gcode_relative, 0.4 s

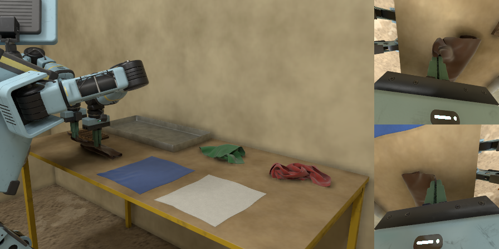R 392 -102 886, 0 0 -100, -100 0 0, 3. L 389 67 891, 0 -1 -100, 100 1 0, 2. Base. Camera -471 -1357 1366, 73 63 -26, 65 -76 1

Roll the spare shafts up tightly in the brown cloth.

T1 G91 G1 X-7.9 Y-0.4 Z-20.5 A0.0 B0.0 C0.0 S5.8
T2 G91 G1 X-9.3 Y-0.2 Z-22.4 A0.0 B0.0 C0.0 S0.0
